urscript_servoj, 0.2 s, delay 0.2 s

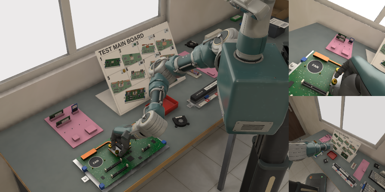R joints 45 31 -83 121 5 -109 127, 444 -44 854, 25 14 -96, 70 -71 8, 12, tips 15 29 125, 15 66 126, 6 45 66, -10 42 59, -22 42 54. Torso joints 732. Base. Camera 312 808 1802, 3 -78 -63, -100 -3 0
servoj([0.7775, 0.5458, -1.4568, 2.1158, 0.0852, -1.8990, 2.2241])
rq_move(223)
set_thumb([0.015, 0.029, 0.125])
set_index([0.015, 0.066, 0.126])
set_middle([0.006, 0.045, 0.066])
set_ring([-0.010, 0.042, 0.059])
set_little([-0.022, 0.042, 0.054])
set_torso([0.732])
set_base([0.000, 0.000, 0.0000])

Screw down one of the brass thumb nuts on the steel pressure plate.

servoj([0.7834, 0.5454, -1.4472, 2.1291, 0.0934, -1.9142, 2.2169])
rq_move(228)
set_index([0.015, 0.064, 0.126])
set_middle([0.006, 0.044, 0.074])
set_ring([-0.010, 0.040, 0.065])
set_little([-0.022, 0.040, 0.059])
